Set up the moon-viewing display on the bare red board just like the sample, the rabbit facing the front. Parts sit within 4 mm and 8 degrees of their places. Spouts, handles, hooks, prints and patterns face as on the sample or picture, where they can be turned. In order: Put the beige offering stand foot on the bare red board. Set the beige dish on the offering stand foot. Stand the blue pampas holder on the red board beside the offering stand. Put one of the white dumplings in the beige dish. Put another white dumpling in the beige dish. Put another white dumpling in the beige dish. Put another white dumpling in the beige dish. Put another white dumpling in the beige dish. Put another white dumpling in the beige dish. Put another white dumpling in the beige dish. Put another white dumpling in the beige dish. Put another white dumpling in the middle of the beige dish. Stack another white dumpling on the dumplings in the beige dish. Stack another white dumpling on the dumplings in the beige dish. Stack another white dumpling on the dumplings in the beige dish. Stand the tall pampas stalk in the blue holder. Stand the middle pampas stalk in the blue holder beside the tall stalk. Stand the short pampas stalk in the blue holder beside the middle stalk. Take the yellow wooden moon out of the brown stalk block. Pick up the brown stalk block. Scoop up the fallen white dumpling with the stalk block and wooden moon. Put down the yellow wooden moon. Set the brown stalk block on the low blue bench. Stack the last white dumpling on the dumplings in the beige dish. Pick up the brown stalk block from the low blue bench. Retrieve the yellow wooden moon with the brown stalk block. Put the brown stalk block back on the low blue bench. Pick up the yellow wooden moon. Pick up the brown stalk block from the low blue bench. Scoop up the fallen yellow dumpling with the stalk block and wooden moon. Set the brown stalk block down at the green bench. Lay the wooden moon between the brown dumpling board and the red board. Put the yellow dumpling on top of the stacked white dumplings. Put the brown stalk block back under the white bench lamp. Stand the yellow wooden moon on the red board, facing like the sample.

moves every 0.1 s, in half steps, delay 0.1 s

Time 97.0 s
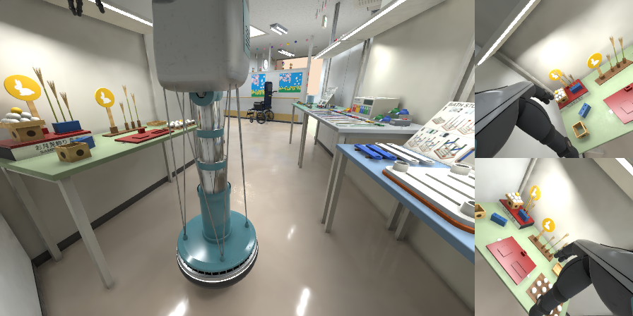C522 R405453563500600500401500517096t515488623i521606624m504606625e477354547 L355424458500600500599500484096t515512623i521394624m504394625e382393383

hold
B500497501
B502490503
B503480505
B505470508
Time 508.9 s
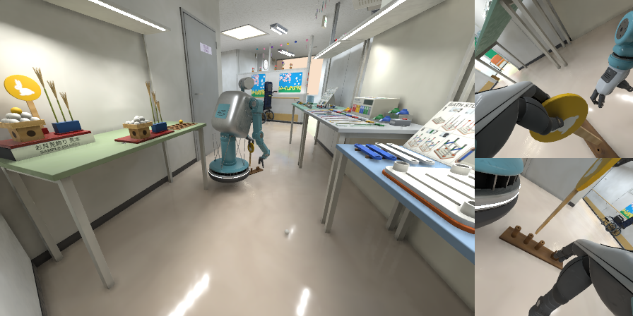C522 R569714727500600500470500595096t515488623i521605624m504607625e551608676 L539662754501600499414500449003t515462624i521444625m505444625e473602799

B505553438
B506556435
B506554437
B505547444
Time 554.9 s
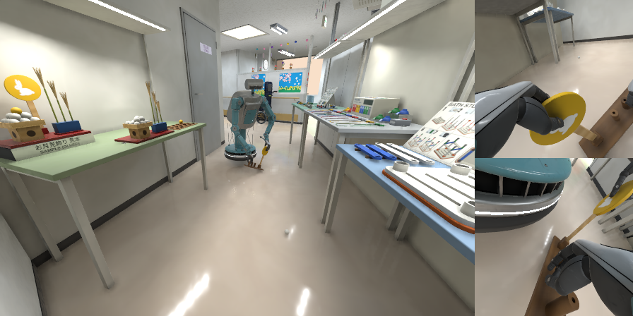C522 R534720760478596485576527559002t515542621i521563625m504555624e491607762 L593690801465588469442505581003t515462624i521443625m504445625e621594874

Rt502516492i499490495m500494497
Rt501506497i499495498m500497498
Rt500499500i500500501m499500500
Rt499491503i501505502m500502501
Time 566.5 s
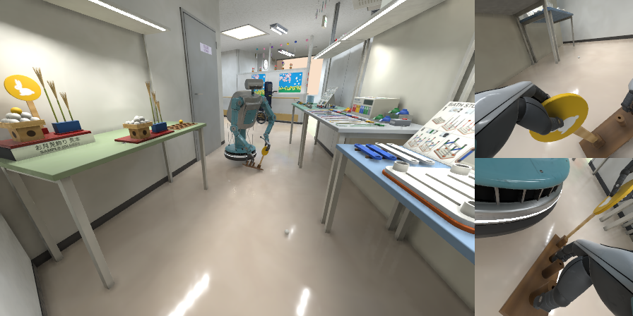C522 R534717761475595483576531557078t515501624i521592625m504595625e488607764 L593690801465588469442505581003t514462624i521444625m504443625e621594874

Rt500507501i500496501m501500500
Rt500510501i500494500m500499500
Rm500497500
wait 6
Rt500507500i499497500
Rt500503500i500499500m500499500
Rt500499500i500501500m500501500
Rt500499500i500501500
Rt500498500i500502500m500502500
Rt500498500i500503500m500503500
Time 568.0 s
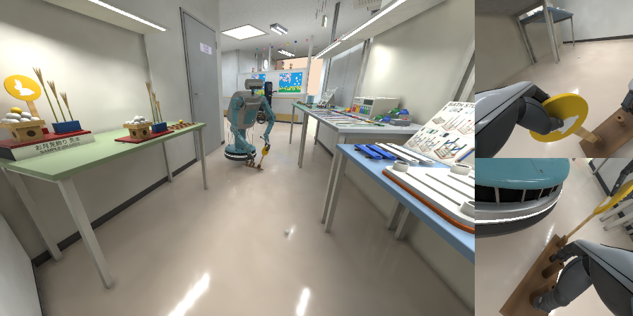C522 R534717761475595483576531557079t515500624i522592625m504597625e488607764 L593690801465588469442505581003t514462624i521444625m504443625e621594874

Rt500494500i500506500m500506500
Rt500494500i500508500
Rm500501500
Ri499502500m500498500
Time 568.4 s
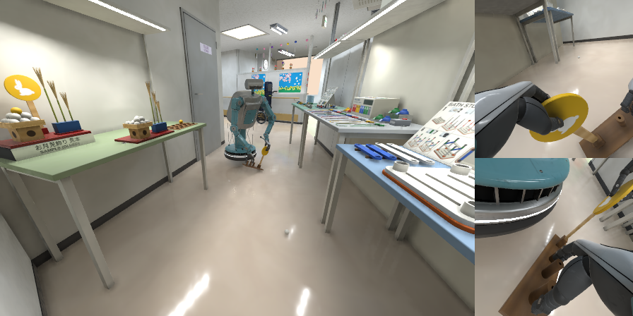C522 R534717761475595483576531557093t515494624i522601625m504602625e488607764 L593690801465588469442505581003t514462624i521444625m504443625e621594874

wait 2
R502502498
R503502496
R503500496
hold
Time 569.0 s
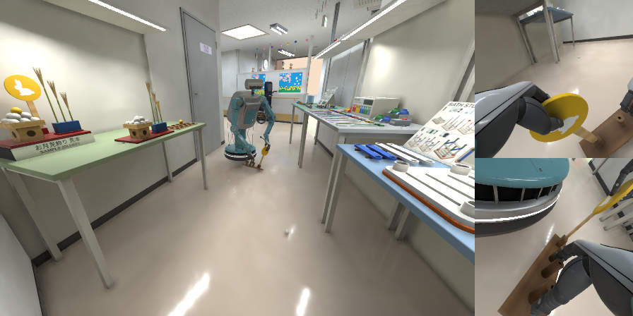C522 R535717761475595483576531557092t515493624i521600625m504600625e489607763 L593690801465588469442505581003t514462624i521444625m504443625e621594874

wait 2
R502500498
hold
R502500498
hold
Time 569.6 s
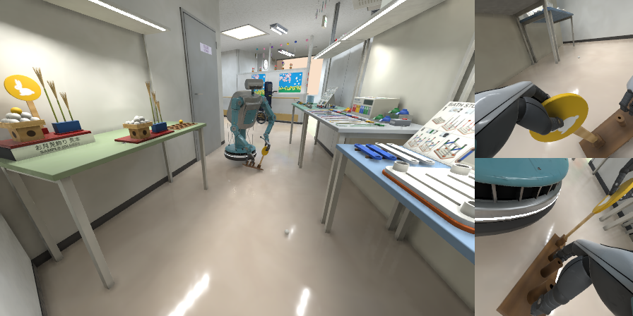C522 R535717760475595483576531557092t515493624i521600625m504600625e489607763 L593690801465588469442505581003t514462624i521444625m504443625e621594874

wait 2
Rt500506500i500494500m500495500
Rt500512500i500488500m500489500
Rt500512500i500488500m500488500
Rt500502500i500500501m500501500
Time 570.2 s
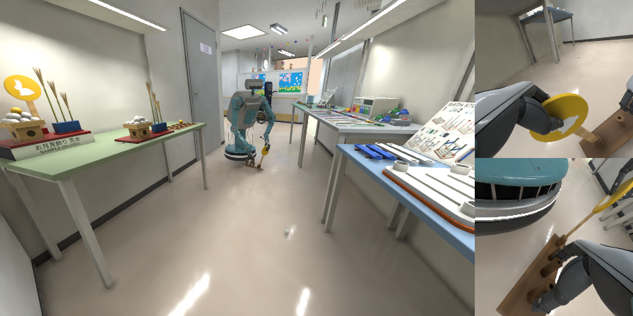C522 R535717760475595483576531557081t515499624i521595625m504595625e489607763 L593690801465588469442505581003t514462624i521444625m504443625e621594874

Rt500504501i500498501m500503500
Rt500508502i500495501m501502500
Rt500507501m500499500
Rt501508501m500498500
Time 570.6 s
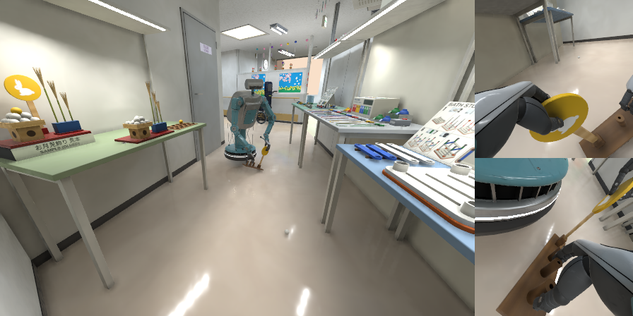C522 R535717760475595483576531557079t515500625i522594626m504594626e489607763 L593690801465588469442505581003t515462624i521444625m504443625e621594874

hold
Ri499494501
hold
hold
Rt501513501i499491501m500497500
Rt501519500i499487500m500495499
Rm501495500
Rt501519500i499487500
Ri499487501
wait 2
L502500500
L502498500
L502496500
L504492501
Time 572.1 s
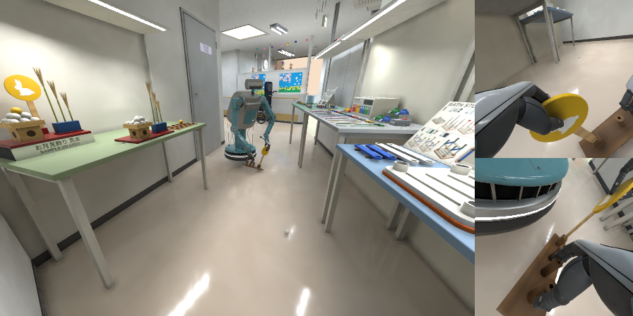C522 R535717760474595482576531557077t515501625i522594625m504593626e489607763 L593690801465588469442505581003t514462624i521444625m504443625e621594874

L505484503
L509476504
L513474507
L516472509
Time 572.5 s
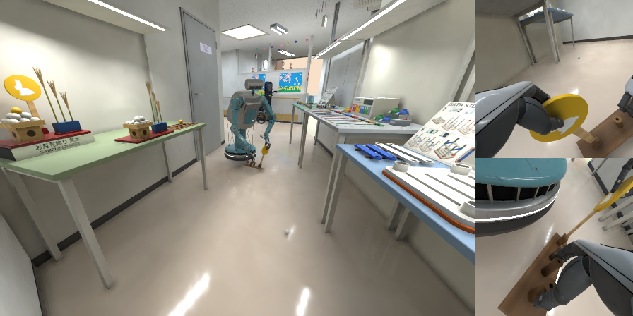C522 R536717761475595483577530557077t515503625i522595625m504594625e489607763 L593686801464588469442505581003t515462624i521444625m504443625e623592875

Rt502515500i498484501m501494500 L518470510
L518468510t500480492
L518468510
L518468510
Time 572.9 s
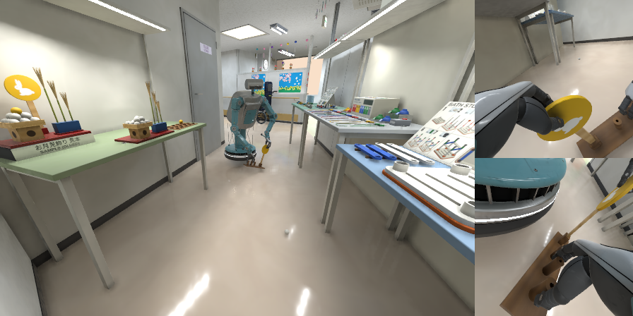C522 R537717761476596483577529557076t515504625i523595625m503595625e489607763 L596681803464588469442505581003t515462624i521444625m504443625e626589878

L518470510
L518470510e522474513
Rm502492500 L516470509
L515474509
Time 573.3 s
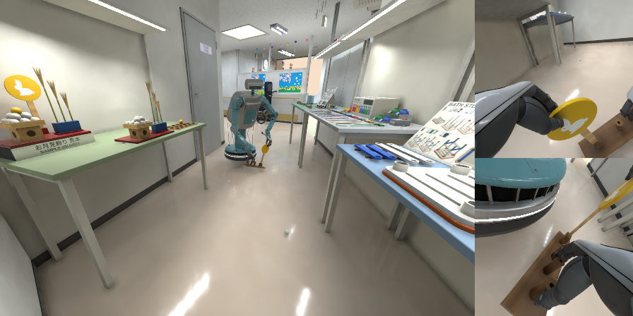C522 R537717761476596483577529557076t515504625i523595625m503595625e489607763 L598676805464588469442505581003t515462624i521444625m504443625e629585881

R489502496 L513484507
R489498496
R489494494 L508494502
R491494494
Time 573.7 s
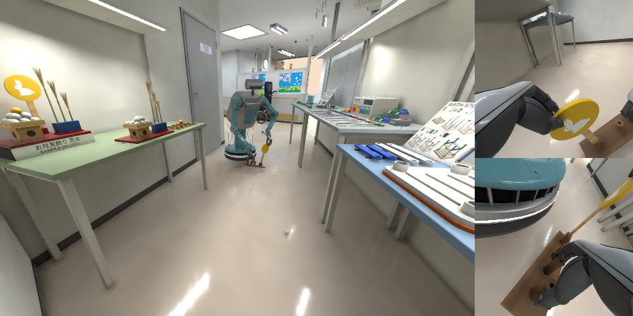C522 R536716761476596483577529557075t515504625i523594625m502595625e488607763 L599673805464588469442505581003t515462624i521444625m504443625e631582883

R491494496
R491494496
hold
Rt501514500i496485501m504492500
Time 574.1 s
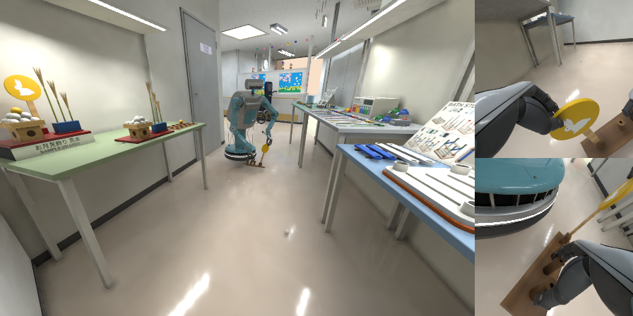C522 R536714760476595483576530557075t515504625i523594625m502595625e486607763 L599673805465588469442505581003t515462624i521444625m504443625e631582883

hold
hold
L502498500
L502500498
R495504497 L500502498
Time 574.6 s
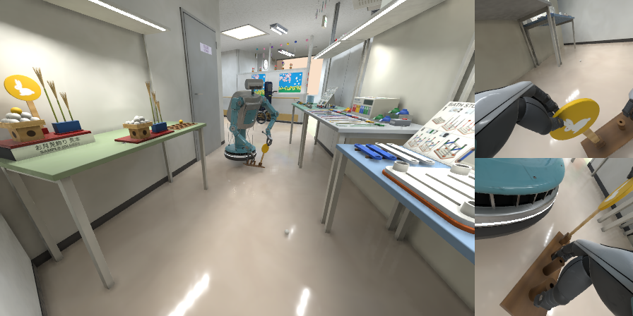C522 R536714760475595483576530557076t515503625i522593626m503595625e486607763 L599673805465588469442505581003t515462624i521444625m504443625e631582883

R495508497 L500504498
R494510499 L500506500
R496512499t501516500i497488500 L500508500
R496514497 L502510500
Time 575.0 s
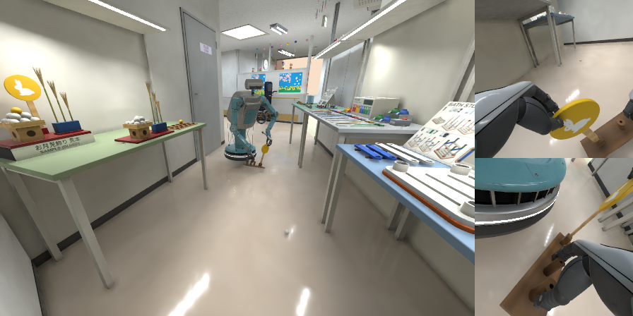C522 R536715761475595483576530557076t515503625i521592626m505595625e487607763 L599675805465588469442505581003t514462624i521444625m504443625e631583882

R496514497 L502512500
R496512499 L502510500
R496512497 L502510502
R496512497 L502510500
